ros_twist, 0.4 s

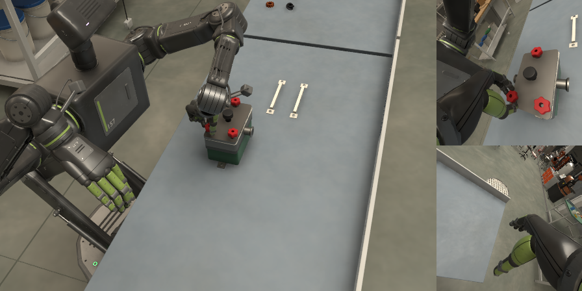R 379 -356 355, 0 0 -100, 100 0 0, 96, tips 15 -12 123, 21 106 124, 4 106 125, -13 107 122, -28 104 102. L 355 79 138, 0 2 -100, 78 -63 -1, 26, tips 15 -26 124, 24 -68 126, 6 -67 125, -10 -43 56, -22 -42 51. Base. Camera 915 -759 1092, -38 59 -72, 88 48 -7

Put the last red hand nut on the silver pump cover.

right_twist: {linear: {x: 0.000, y: 0.000, z: 0.000}, angular: {x: 0.00, y: 0.00, z: 0.00}}
right_gripper: {position: 0.096}
right_thumb: {thumb_x: 0.000, thumb_y: 0.000, thumb_z: 0.000}
right_index: {index_x: 0.000, index_y: 0.000, index_z: 0.000}
right_middle: {middle_x: 0.000, middle_y: 0.000, middle_z: 0.000}
right_ring: {ring_x: 0.000, ring_y: 0.000, ring_z: 0.000}
right_little: {little_x: 0.000, little_y: 0.000, little_z: 0.000}
left_twist: {linear: {x: 0.002, y: 0.002, z: -0.001}, angular: {x: -0.02, y: -0.03, z: 1.68}}
left_gripper: {position: 0.042}
left_thumb: {thumb_x: 0.000, thumb_y: 0.015, thumb_z: 0.000}
left_index: {index_x: 0.000, index_y: -0.015, index_z: 0.000}
left_middle: {middle_x: 0.000, middle_y: -0.015, middle_z: 0.000}
left_ring: {ring_x: 0.000, ring_y: 0.006, ring_z: 0.015}
left_little: {little_x: -0.002, little_y: 0.003, little_z: 0.011}
cmd_vel: {linear: {x: 0.000, y: 0.000}, angular: {z: 0.000}}
